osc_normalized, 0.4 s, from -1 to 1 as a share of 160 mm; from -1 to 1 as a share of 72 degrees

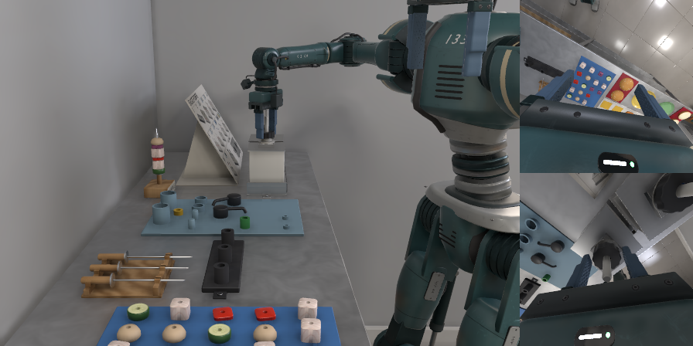R 342 -474 1045, -1 -1 -100, -76 -65 1, 56. L 351 348 1294, 0 0 -100, 0 100 0, 110. Base. Camera 763 942 1341, -26 -93 -27, -96 27 0

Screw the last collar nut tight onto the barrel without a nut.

[0.001, -0.001, 0.001, 0.007, 0.000, 0.653, -0.02, 0.000, 0.000, 0.000, 0.000, 0.000, 0.000, -1.00, 0.000, 0.000, 0.000]
